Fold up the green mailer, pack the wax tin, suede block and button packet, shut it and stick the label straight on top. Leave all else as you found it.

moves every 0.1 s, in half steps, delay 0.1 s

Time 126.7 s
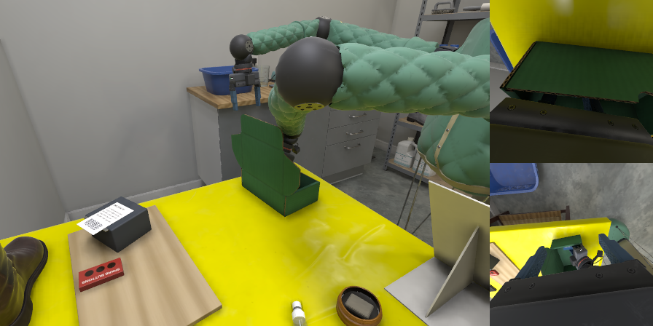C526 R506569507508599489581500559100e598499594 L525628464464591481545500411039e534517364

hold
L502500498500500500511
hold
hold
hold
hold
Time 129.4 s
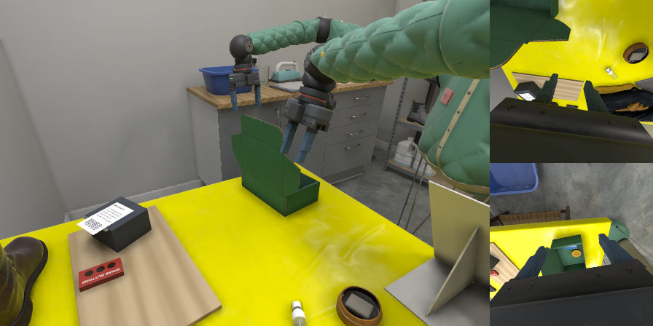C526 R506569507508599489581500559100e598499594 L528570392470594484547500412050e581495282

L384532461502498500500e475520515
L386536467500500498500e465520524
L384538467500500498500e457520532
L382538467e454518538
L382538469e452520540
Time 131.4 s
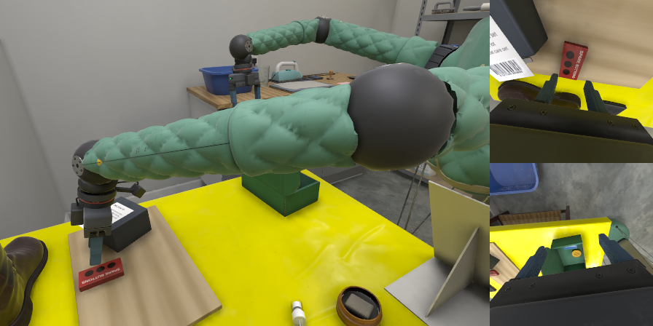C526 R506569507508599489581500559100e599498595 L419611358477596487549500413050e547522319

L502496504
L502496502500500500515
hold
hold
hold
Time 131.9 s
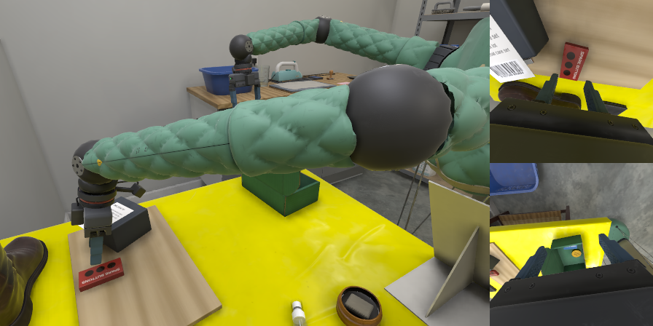C526 R506569507509599489581500559100e599499595 L419611358478597487549500413058e547523320

hold
hold
L502504504
L502520506
L502542506
L502560504
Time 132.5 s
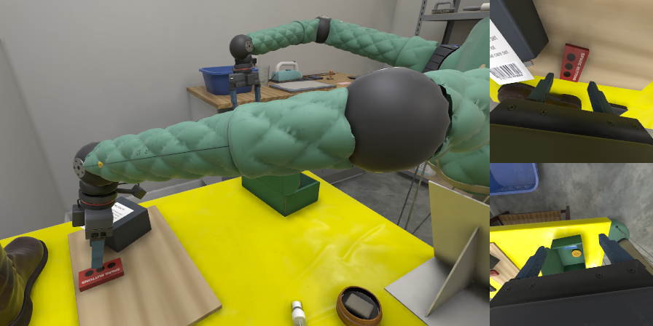C526 R506569507508599489581500559100e599499595 L419613359478597487549500413065e546524320

L502560504
L502540502e484536535
L504518502
L504502502
hold
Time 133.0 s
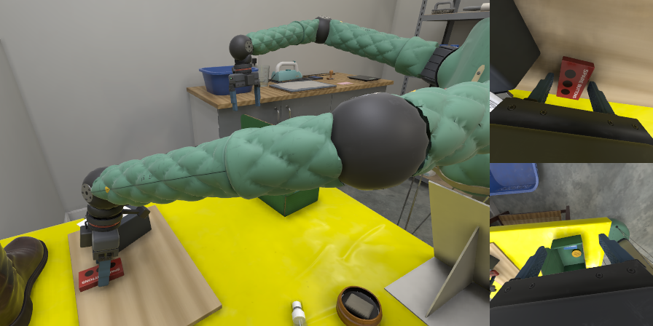C526 R506569507509599489581500559100e599499594 L419626359478597487549500413065e545531323

hold
hold
L502496502500502500494
hold
hold
L502494500500500500494
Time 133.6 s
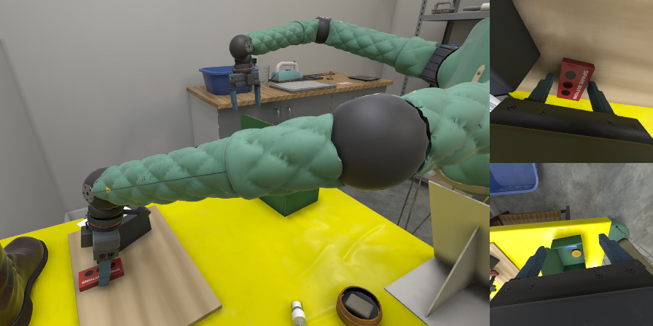C526 R506569507509599489581500559100e599499594 L419627360478597488548500413059e545531323

hold
L504496500500500500494
hold
L502496500500500502494
L502496502
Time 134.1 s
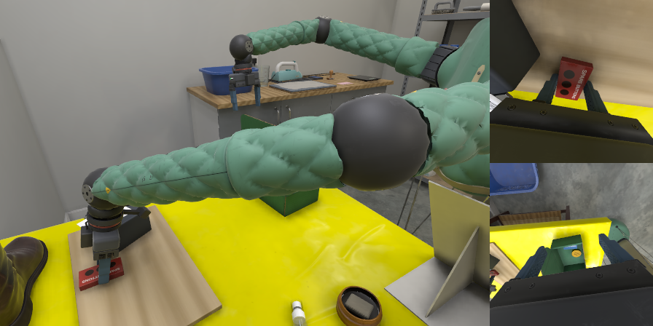C526 R506569507508599489581500559100e599499595 L419626359478597488548500413049e545531322

hold
L506486502
L514466503
L537446510500498500500
L573434519e520460463
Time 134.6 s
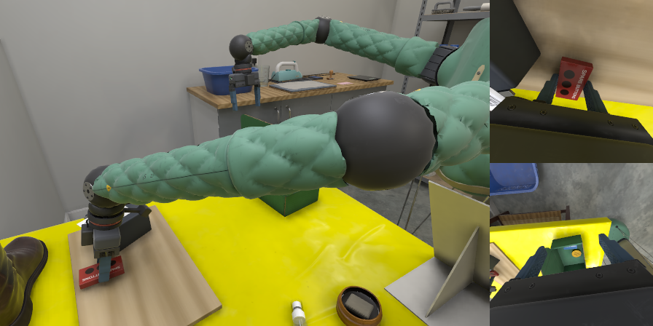C526 R506569507509599489581500559100e599499594 L420624360477597488548501413048e546529320

L599434526e530452451
L613436529500498498500e536456448
L620442533e536464452
L616444531500498498500e536468456
L620442533e536472458
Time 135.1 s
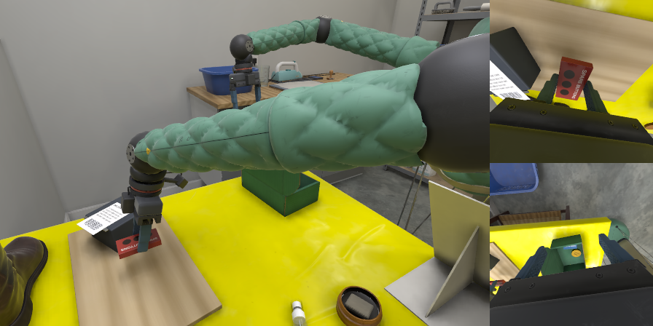C526 R507568507508599489581500559100e599499595 L445608366477596487550501413048e557515303

L620442533500498498500e534476462
L620444531500498498500e533480466
L620442531500498498500e533476470
L620444533500498498500
L618444533
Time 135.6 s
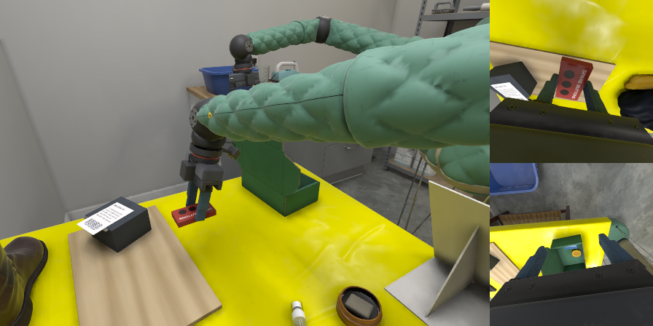C526 R506569507508599489581500559100e598499594 L477593374477596487551501414048e571506289

L620442533500498498500e525482481
L618442533500498498500e523478485
L618442533500498498500e520482489
L620444533500498498500e518484491
L620448539500498498500e512480495
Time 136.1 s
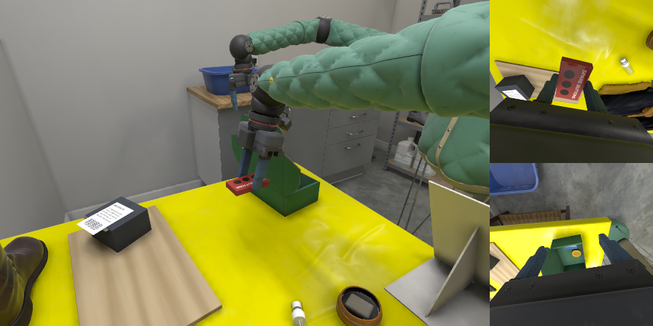C526 R506569507509599489581500559100e598499594 L508579382477596487552500415048e581501280

L618460549500498498500e496478510
L613476563e477476529
L606494577500498498500e458470548
L596512590
L589524598500498500500
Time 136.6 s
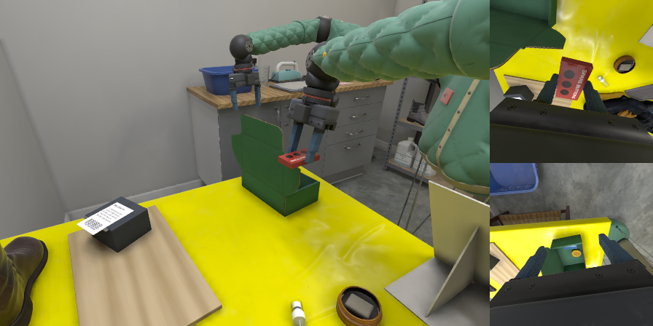C526 R506569507508599489581500559100e598499594 L539571395478597486554500416048e581494283

L565544599500498500500
L529566599500498498500e403504617
L490582589500498498500e411518610
L466592580
L453594570502498502500
